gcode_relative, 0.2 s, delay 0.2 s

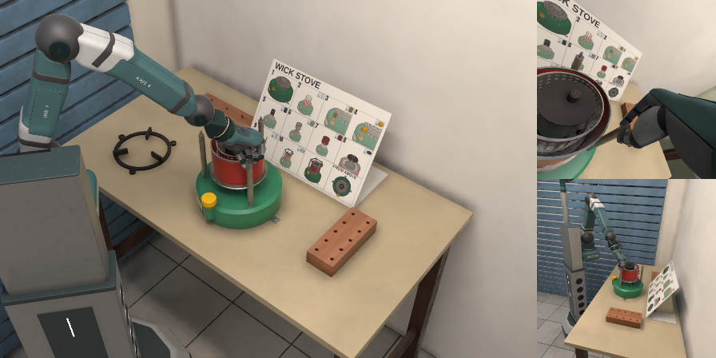R 89 -503 235, 0 -4 -100, 3 -100 4, 1, tips 9 35 125, 17 58 125, 7 44 70. Base. Camera -1178 -327 1427, 70 -13 -70, -18 -98 0

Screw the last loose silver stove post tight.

G91 G1 X0.0 Y0.0 Z0.0 A0.0 B0.0 C0.0 S8.6
M100 (thumb) -1.3 -2.0 0.1
M100 (index) 1.5 1.8 0.1
